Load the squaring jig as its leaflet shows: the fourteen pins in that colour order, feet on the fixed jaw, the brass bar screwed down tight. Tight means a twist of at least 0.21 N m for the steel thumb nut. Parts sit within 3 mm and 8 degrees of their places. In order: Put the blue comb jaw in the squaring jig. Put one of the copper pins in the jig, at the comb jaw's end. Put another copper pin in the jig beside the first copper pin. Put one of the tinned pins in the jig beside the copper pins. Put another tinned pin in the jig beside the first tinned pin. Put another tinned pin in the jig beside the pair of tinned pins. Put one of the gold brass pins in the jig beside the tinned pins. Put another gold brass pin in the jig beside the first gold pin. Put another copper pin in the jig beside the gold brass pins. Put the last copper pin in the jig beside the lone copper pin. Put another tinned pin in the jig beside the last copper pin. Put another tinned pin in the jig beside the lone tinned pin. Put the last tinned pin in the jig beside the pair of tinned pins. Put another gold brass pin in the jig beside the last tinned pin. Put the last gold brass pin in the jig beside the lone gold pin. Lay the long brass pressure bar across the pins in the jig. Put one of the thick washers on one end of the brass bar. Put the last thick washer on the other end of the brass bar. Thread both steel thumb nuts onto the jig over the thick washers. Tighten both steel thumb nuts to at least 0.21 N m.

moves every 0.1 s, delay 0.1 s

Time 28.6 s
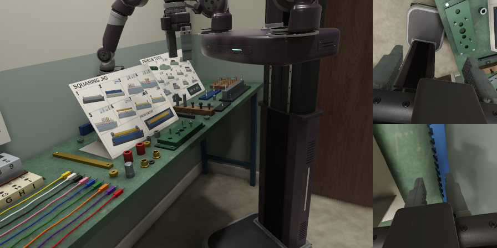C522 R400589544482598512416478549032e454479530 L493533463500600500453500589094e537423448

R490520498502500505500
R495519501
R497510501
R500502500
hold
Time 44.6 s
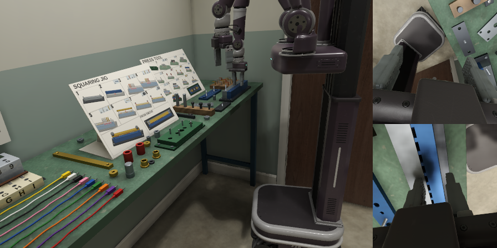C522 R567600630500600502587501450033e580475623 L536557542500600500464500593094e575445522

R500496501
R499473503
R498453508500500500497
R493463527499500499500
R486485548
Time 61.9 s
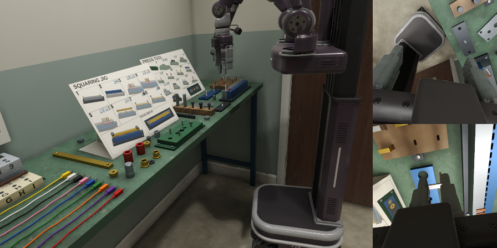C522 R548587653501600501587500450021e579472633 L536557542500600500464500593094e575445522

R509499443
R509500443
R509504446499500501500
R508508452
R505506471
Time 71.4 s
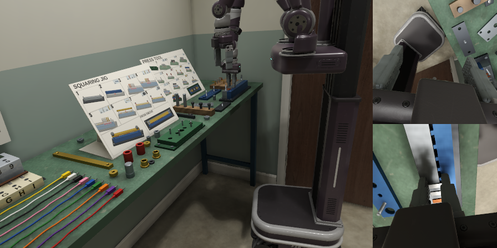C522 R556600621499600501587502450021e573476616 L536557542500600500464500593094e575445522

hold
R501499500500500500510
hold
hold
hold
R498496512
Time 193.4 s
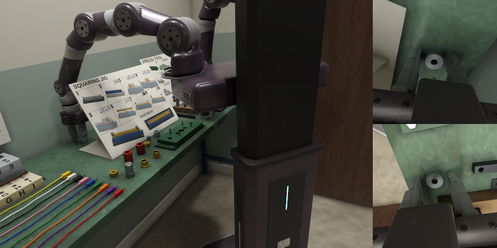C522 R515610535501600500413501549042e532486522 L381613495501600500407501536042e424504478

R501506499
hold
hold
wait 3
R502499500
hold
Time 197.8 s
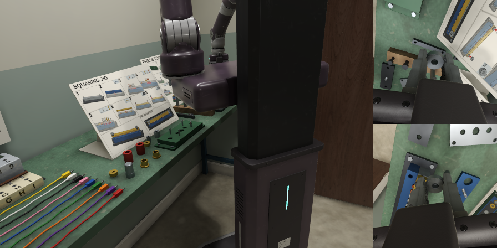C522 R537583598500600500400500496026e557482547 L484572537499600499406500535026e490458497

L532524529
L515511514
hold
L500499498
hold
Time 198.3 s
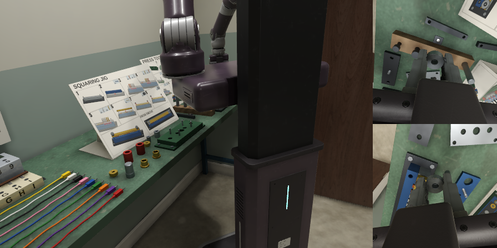C522 R537583598500600500400500496026e557482547 L497583550500600501406500535026e496468508

hold
hold
R499499499 L499500501
hold
L499499499
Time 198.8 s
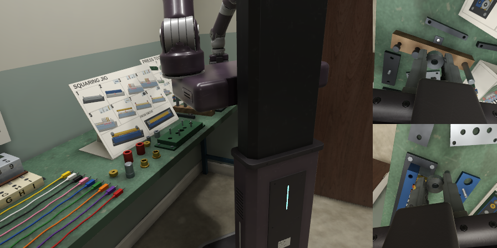C522 R537583598500600500400500496026e557482547 L497583550500600501406500535026e496468509

hold
hold
R500499499
B502495501
B505486504
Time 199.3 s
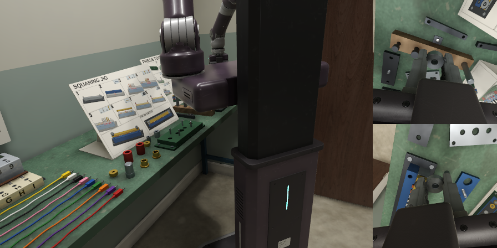C522 R537583598500600500400500496026e557483547 L496583550500600501406500535026e496468509

B508477507
B511468509
B513459511
B516452513
B518447515
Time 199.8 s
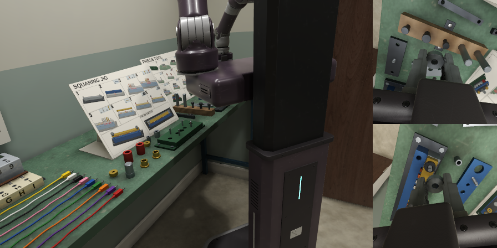C522 R546583609501600500400501493026e566483558 L507583560500600501405500532026e506468517

B520443516
B521440516
B522438517
B522437517
B521439517
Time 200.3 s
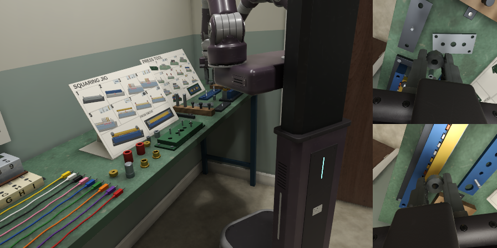C522 R562583632500600500401500487026e585483581 L526583580500600501403500525026e528468537

B520443516
B518447515
B516453513
B514460511
B511468509
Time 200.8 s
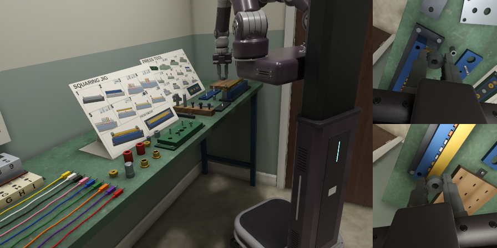C522 R576583654500600500402500481026e602482605 L543583600500600501402500520026e547468557

B508477506
B505486504
R498498497501499500500
hold
hold
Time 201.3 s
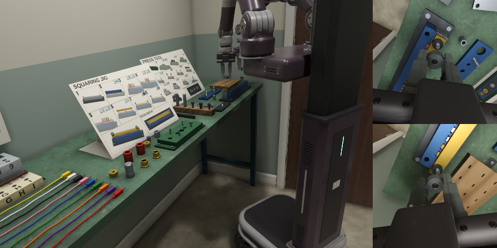C522 R579583660500600500402500478026e607482614 L547583606500600501402500518026e554468565

hold
hold
hold
R501499499
hold
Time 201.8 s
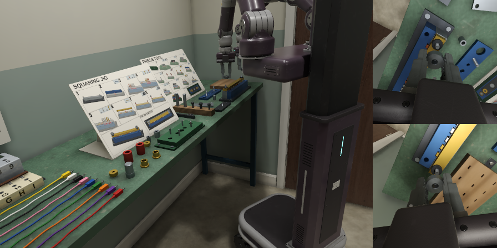C522 R579583660500600500402500478026e607482614 L547583606500600501402500518026e554468565

hold
hold
R498508500500497500500 L498510500500497500500
R497515501500494500500 L496519501500494499500
R497511502500495500500 L497513501500495499500
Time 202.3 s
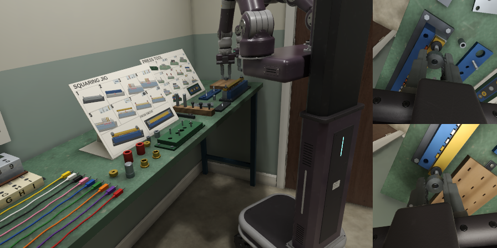C522 R578585660500600500403500475026e607484614 L546586605500600500401500515026e553470566

L499503499
hold
hold
L500499499
hold
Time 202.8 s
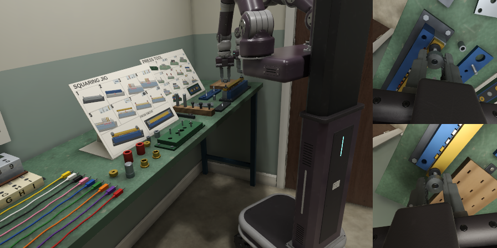C522 R578587660500600500404500472026e606486615 L546588606501600501401501512026e552472567

R500501499 L500502500
R500503499 L500507499
R501505499 L500508499
R501506499500501500500 L500506499500500499500
R500505499 L500505499
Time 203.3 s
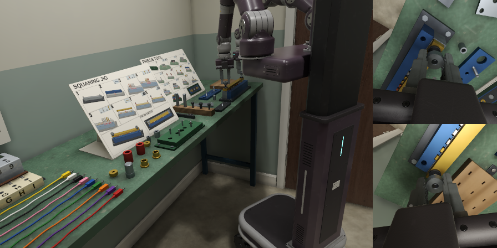C522 R578589661500600500404500472026e606488615 L546591606501600500401501512026e552474569

R500504499 L500505499500500500500
R500505499 L500503499
R500505499
R500503498
hold
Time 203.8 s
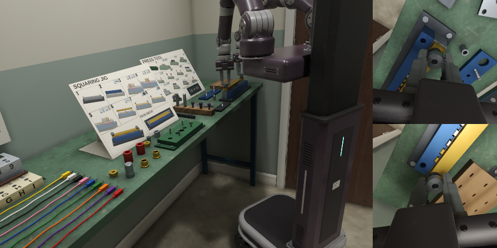C522 R578592661500600500404500473025e605490616 L546593606502600500401502512026e552476570

hold
L499501499
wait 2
R501502499500524500500 L499501499501524500500
R501502499500548500500 L500501499501549500500
R501502499500556499500 L500501499501556500500
R501502499500556499500 L499501499501556500500
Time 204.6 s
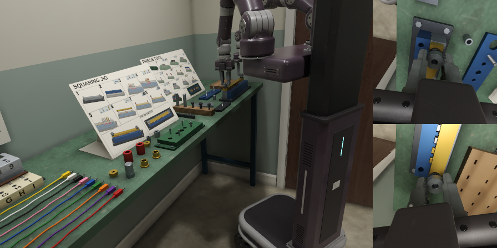C522 R578592661500600500402500519025e606490616 L546593606502600500417501556026e552476570

R501502499500557499500 L499501499501557500500
R501502499500557499500 L499501499501557500500
R501502499500557499500 L499501499501557500500
R501501499500557499500 L499501499501557500500
R501501499500557499500 L499501499501557500500
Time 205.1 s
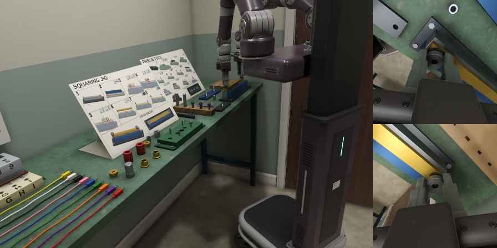C522 R578592661500600500472500596025e606490616 L546593606501600500511500599026e552477570

R501501499499557499500 L499501499502557500500
R501501499499557499500 L499501499502557500500
R501501499500556499500 L499500499501556500500
R501501498500557499500 L500500499501557500500
R501501498500557499500 L500500500501557500500
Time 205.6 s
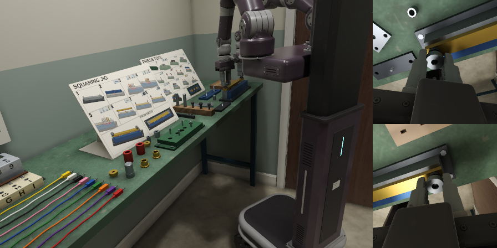C522 R578592661500600500571500570025e605490616 L546593606501600500593499537026e552477569

R501501498500557500500 L500500500501557500500
R501501498500557500500 L500500500502557499500
R501501498500557499500 L500500500502557499500
R501501498500557499500 L500500499501557500500
R501501498500557499500 L500500499501557500500
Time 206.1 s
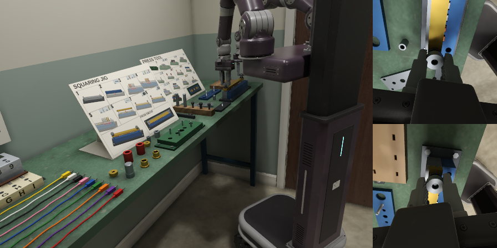C522 R578592661500600500595500469025e605490616 L546593606501600500575499434026e552477569

R501500498500557499500 L500500499501556500500
R501500498500557499500 L500500499501556500500
R501500498500556499500 L500500499502556499500
R501500498500556499500 L500500499502556499500
R501500498500556499500 L500499499502556500500
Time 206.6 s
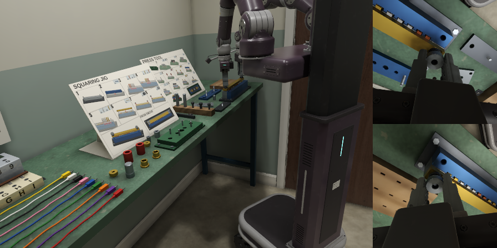C522 R578592661500600500516500401025e606490616 L546593606502600500477500403026e552477569

R501500498500556499500 L500499499502556500500
R501500498500552499500 L500499499501552500500
R501500498500532500500 L500499499501532500500
R501500498500511500500 L500499499501511499500
hold
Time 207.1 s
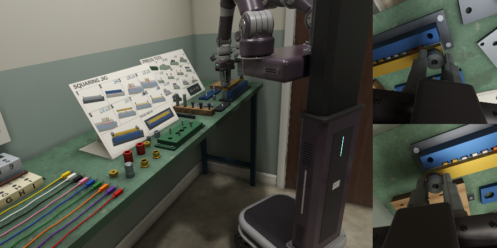C522 R578592661500600500438500421025e606490616 L546593606501600500413501451026e552477569

hold
R500499499500500500500
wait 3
R500499499500500500511 L500499499500500500511
hold
hold
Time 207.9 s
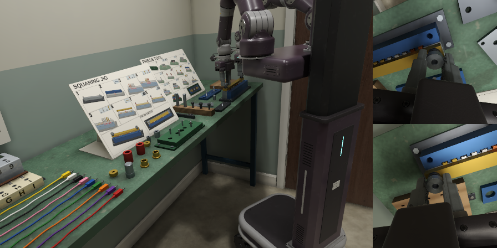C522 R578592661500600500437500422035e606490616 L546593606501600500412501452036e552477569

hold
R500499499500498500500 L500500499501498500500
R501499498500480500500 L500500499500480500500
R501500498500457500500 L500499499499457500500
R500500499500446500500 L500499499499446500500
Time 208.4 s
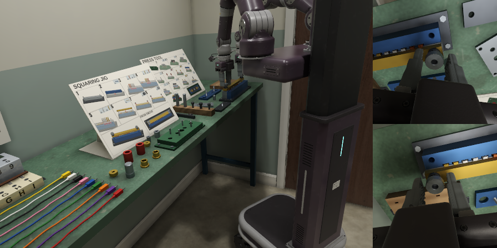C522 R578592661500600500456500410036e606490616 L546594606501600500426501433037e552477569

R500499499500444500500 L500499499500444500500
R500499499500443500500 L501499499499443500500
R500499499500444501500 L501499499499443500500
R501499499499444501500 L500499499499444501500
R501499499500444500500 L500499499499444501500
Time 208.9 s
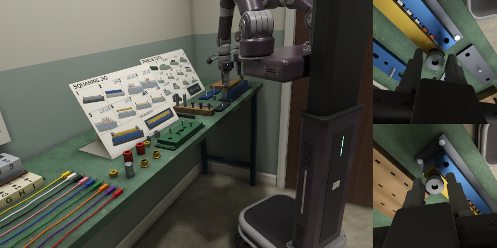C522 R578592661500600500559500419036e605490616 L546593606502600500525500403037e552477569

R500499499500444500500 L500500499499443500500
R500499499500443500500 L500500498499443500500
R500499499500443500500 L500499499499444500500
R500499499500444500500 L501499499499443500500
R500499499499444500500 L501499499499443500500
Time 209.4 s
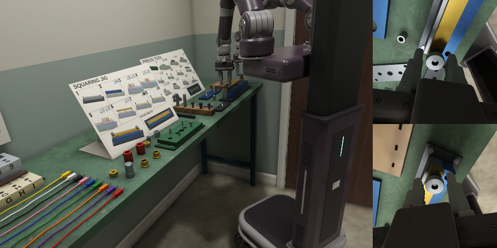C522 R578592661501600500599499516036e605490616 L546593606501600500597499477037e552477569

R501499498499444500500 L500499499499444500500
R501499499500444501500 L500499499499444500500
R500499499500444501500 L500499499500443500500
R500499499500444500500 L500499499500443501500
R500499499500443500500 L500499499499443500500
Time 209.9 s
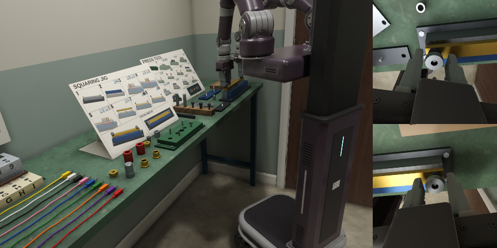C522 R578593661500600500532500595036e606490616 L546593606501600500564499577037e552477569

R500499499500444501500 L500500499499444500500
R500499499500444501500 L500500499499444500500
R501498499500444500500 L501499499499443500500
R500498499500444500500 L500499499500443500500
R500499499500444501500 L500499499500444501500
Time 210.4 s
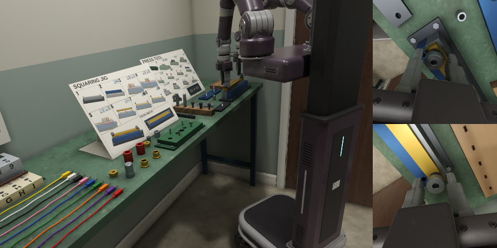C522 R578592661501600499431501572036e606490616 L546594606502600500461501592037e552477569

R500499498500444501500 L500499499499444501500
R500499499500444501500 L501499499499443500500
R500499499500445500474 L500499499499445500474
R501499499501463500500 L500499499500463500500
R500499499501486501500 L500499499500486500500
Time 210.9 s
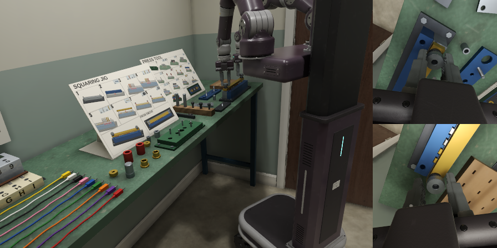C522 R578592661501600500403501477026e605491616 L546594606502600500401502513026e552477569

hold
R501499499
hold
hold
R501499499500525499500 L500499499501524500500
R501499499500549499500 L500499499501549500500
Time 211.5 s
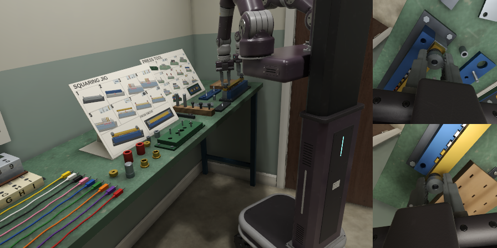C522 R578592661500600500403500477026e606490616 L546594606502600500401502513026e552477569

R501499499500556500500 L500499499501556500500
R501499499500557499500 L500499499501557500500
R501499499500558499500 L500499499501557500500
R501499499500558499500 L499499499501557500500
R501499499500557499500 L499499499501558499500
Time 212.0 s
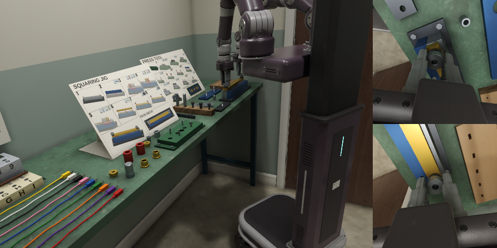C522 R578592661500600500434500575025e606490616 L546594606501600500464501593026e552477569

R502499499500557499500 L499499499501558499500
R502499499500557499500 L499499499502557500500
R502499499500557499500 L499499499502557500500
R502499498499557499500 L499499500502557500500
R502499498499557499500 L500499500502557500500
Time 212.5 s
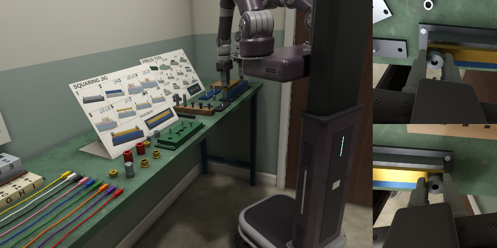C522 R577592661499600500536500593025e606490616 L546594606502600500567499574026e552477569

R502499498499558499500 L500499500502557500500
R501499498499558499500 L500499500502557500500
R501499498499557499500 L500499500502557500500
R501499498500557499500 L500499500502556500500
R501499498500557499500 L500499500501557499500
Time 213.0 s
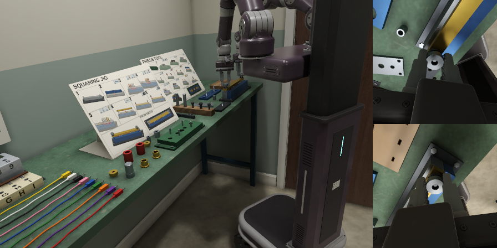C522 R578593661500600500600500509025e606490616 L546594606501600500597499474026e552477569

R501499498500557499500 L500499500501557499500
R501499498500557499500 L500499500502557499500
R501499498500556499500 L500499500502557499500
R500499498500556499500 L500499500501556500500
R500499498500557499500 L500499499502556500500
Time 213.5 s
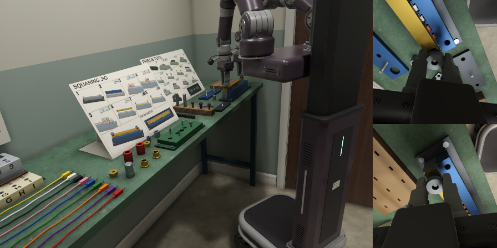C522 R578593661500600500554500416025e606490616 L546594606502600499521499402026e552477569

R500499498500557500500 L500499499502557499500
R500499498500557500500 L500499499502557500500
R500499499500557499500 L500499499502557500500
R500499499500552499500 L500499499501553499500
R500499499500532500500 L500499499501532499500
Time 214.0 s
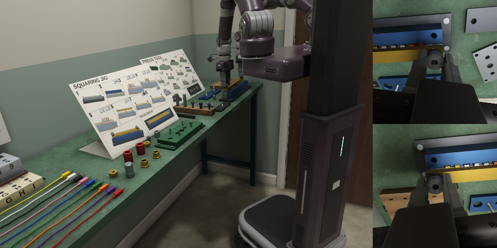C522 R578593661500600500450500413025e605490616 L546594606501600499423500436026e552478569

R500499499500511500500 L500499499501510499500
hold
hold
R500499499500500500511 L500499499501500500511
hold
hold
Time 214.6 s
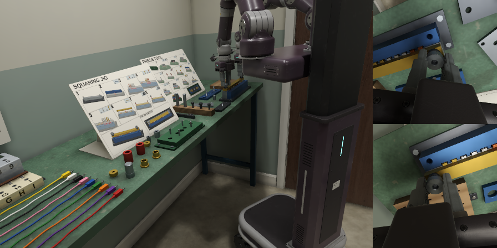C522 R578593661500600500435500424027e605490616 L546594606501600500413501452035e552478569

hold
R501499499500496500500 L500499499500496500500
R501499499500476500500 L500499499499476500500
R500499499500454500500 L501499499499454500500
R500499498500445501500 L501499499500445500500
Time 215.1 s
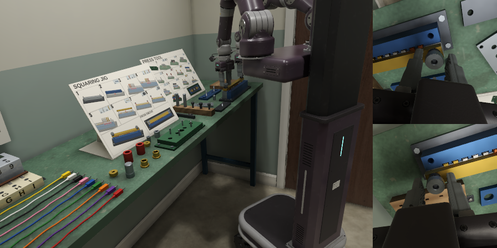C522 R578593661500600500448500415036e606491616 L546594606501600500422501438037e552478569

R500499498500443501500 L500499499500444500500
R500499499500443500500 L500499499499444500500
R500499499500443500500 L500499499499443500500
R500499499500444501500 L500500499499443500500
R500499499500444501500 L500499499499443500500
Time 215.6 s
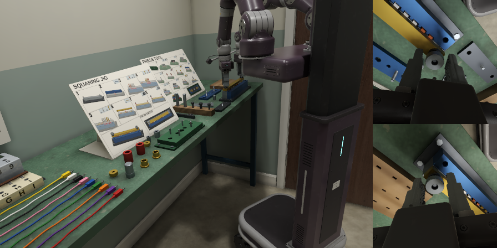C522 R578593661501600500551500414036e605491616 L546594606502600500518500402037e552477569

R501499499500443500500 L500499499499444500500
R501499499500443500500 L500499499499444500500
R500499499500443500500 L500499499499443500500
R500499499500444500500 L500499499499443500500
R500499499500444500500 L500499499499444500500
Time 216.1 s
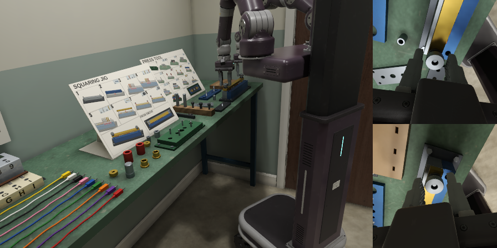C522 R578593661500600500600500507036e606490616 L546594606502600500596499471037e552477569

R500499499500443500500 L501500499499444500500
R500498499499443500500 L501500499499443500500
R500498499499444500500 L500499499499443500500
R500499499500444501500 L500499499499444500500
R500499499500443501500 L500499498499444500500
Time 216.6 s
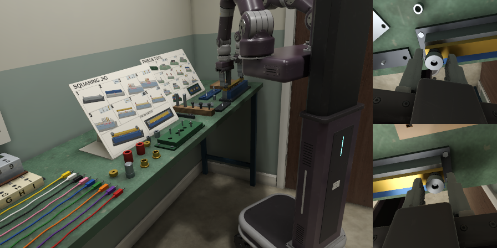C522 R578593661501600499540500592036e605491616 L546594606502600500569499572037e552477569

R501499498500443500500 L500499498499443500500
R501499498500444500500 L500499499499444501500
R500499499500443501500 L500499499499444501500
R500499499500443501500 L501499500500443500500
R500499499501444501500 L500499499500443500500
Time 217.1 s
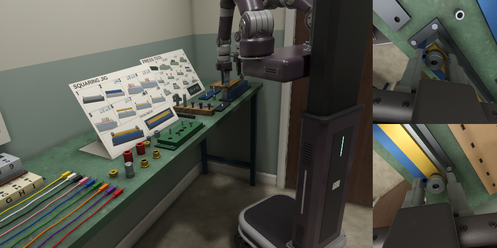C522 R578593661500600499436501577036e606491616 L546594606501600500468501595037e552477569

R500499499501444500500 L500499499499444500500
R500499499500443500500 L500499499499444500500
R500499499500447501474 L500500499499447501474
R501499499500468501500 L500499499500467501500
R501499499500489500500 L500499499
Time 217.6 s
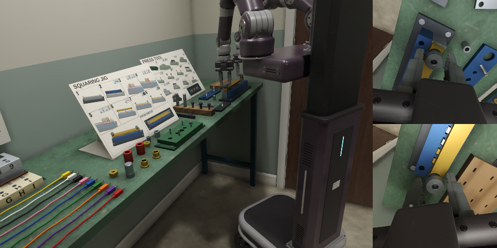C522 R578593661500600500402500481036e606491616 L546594606502600500401502517026e552477569

L500499499500499500500
hold
hold
R501499499500525500500 L500499499500525500500
R501499499500549499500 L500499499501549500500
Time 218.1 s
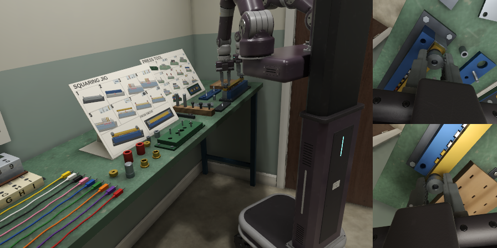C522 R578593661500600500403500477027e606491616 L546594606501600500401501513026e552477569

R501499499500557499500 L500499499501556500500
R501499499500557499500 L500499499501557500500
R501499499500557499500 L500499499501558499500
R501499499500558499500 L500499499501558499500
R501499499500557499500 L500499499501557500500
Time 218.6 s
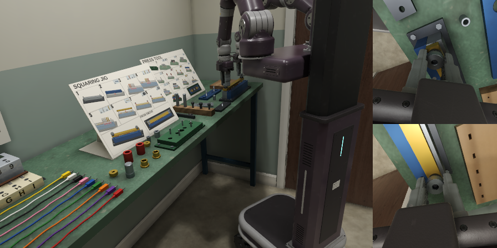C522 R578593661500600500434500575026e606491616 L546594606501600500465500594026e552477569

R501499499500557499500 L499499499501557500500
R501499499500557499500 L499499499501557500500
R501499498500556499500 L500499500502556500500
R500499499500556499500 L500499500502556500500
R500499499500557499500 L500499500501557500500
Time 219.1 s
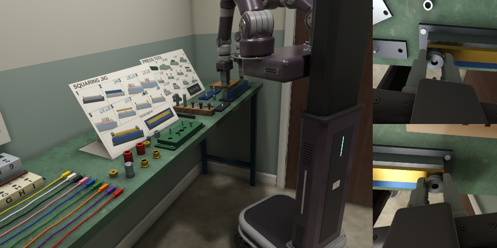C522 R578593661500600500537500593025e606490616 L546594606501600500568499574026e552477569

R500499499500557500500 L500499500501557499500
R500499499500557500500 L500499500502557499500
R500499499500557500500 L500499500502557499500
R500499499500557499500 L500499500501556499500
R501499499500556499500 L500499500501556499500
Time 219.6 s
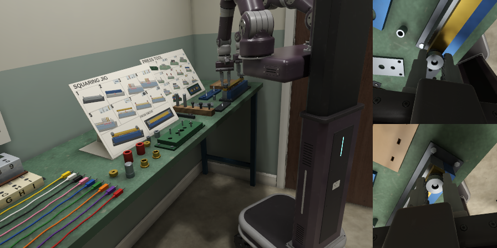C522 R578593661500600500600500509025e606491616 L546594606501600499596499473026e552478569

R501499499500556499500 L500499500502557499500
R501499499500557499500 L500499500502557499500
R501499499500557499500 L500499499501557500500
R501499499500557499500 L500499499501557500500
R501499499500556499500 L500499499502556500500
